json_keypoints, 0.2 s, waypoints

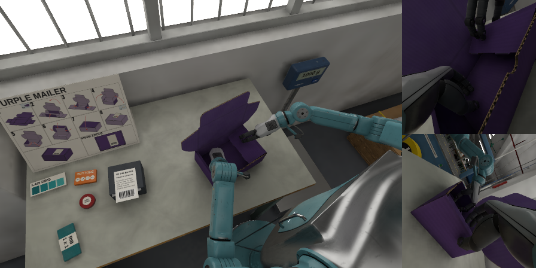R 451 -109 72, 41 30 -86, 4 94 34, 39, tips 15 21 124, 21 75 125, 4 75 125. L 445 57 18, 3 -1 -100, -89 46 -3, 24, tips 15 -27 124, 21 -66 126, 4 -66 125. Base. Camera 194 362 881, 40 -34 -85, -58 -81 5
{"right": {"points": [401.9, -144.7, 175.4, 449.5, -136.8, 61.6, 452.1, -81.1, 82.0], "thumb": [15.3, 20.8, 124.0], "index": [21.4, 75.0, 125.3], "middle": [4.0, 75.4, 124.7]}, "left": {"points": [441.6, 58.5, 138.0, 425.0, 67.3, 17.4, 464.4, 47.1, 18.7], "thumb": [15.1, -27.2, 124.2], "index": [20.9, -66.4, 125.5], "middle": [4.1, -66.5, 125.3]}, "base": [0.0, 0.0, 0.000]}

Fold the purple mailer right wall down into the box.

{"right": {"points": [393.7, -134.2, 168.2, 450.3, -129.4, 60.5, 452.2, -89.0, 71.5], "thumb": [15.3, 24.6, 123.4], "index": [21.3, 69.9, 125.3], "middle": [4.0, 73.3, 124.7]}, "left": {"points": [439.8, 58.1, 124.8, 425.0, 65.9, 4.3, 461.7, 47.2, 5.6], "thumb": [20.1, -30.3, 124.3], "index": [20.8, -66.0, 124.9], "middle": [4.2, -66.7, 125.3]}, "base": [0.0, 0.2, 0.001]}
